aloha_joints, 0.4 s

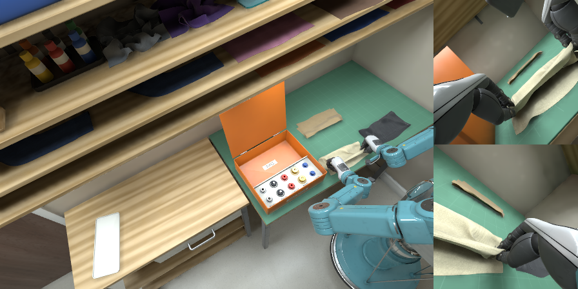R joints 45 19 -92 98 -7 -100 111, 423 -93 31, 22 -10 -97, 86 -44 24, 0, tips 16 36 124, 23 46 124, 4 44 124. L joints 47 36 -102 107 -31 -69 105, 432 108 35, 43 -7 -90, -89 13 -44, 0, tips 15 -34 124, 22 -47 125, 5 -45 124. Torso joints 367. Base. Camera 115 719 1178, 54 -14 -83, -47 -87 -16
[0.819, 0.636, -1.776, 1.860, -0.533, -1.205, 1.830, 0.00, 0.015, -0.034, 0.124, 0.022, -0.047, 0.125, 0.005, -0.045, 0.124, 0.788, 0.324, -1.608, 1.714, -0.126, -1.750, 1.946, 0.00, 0.016, 0.036, 0.124, 0.023, 0.046, 0.124, 0.004, 0.044, 0.124, 0.367, 0.000, 0.000, 0.000]

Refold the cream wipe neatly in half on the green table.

[0.796, 0.643, -1.783, 1.877, -0.561, -1.218, 1.833, 0.00, 0.017, -0.048, 0.120, 0.020, -0.037, 0.121, 0.005, -0.042, 0.123, 0.763, 0.330, -1.615, 1.745, -0.138, -1.776, 1.953, 0.00, 0.017, 0.052, 0.119, 0.019, 0.036, 0.119, 0.005, 0.041, 0.122, 0.367, 0.000, 0.000, 0.000]
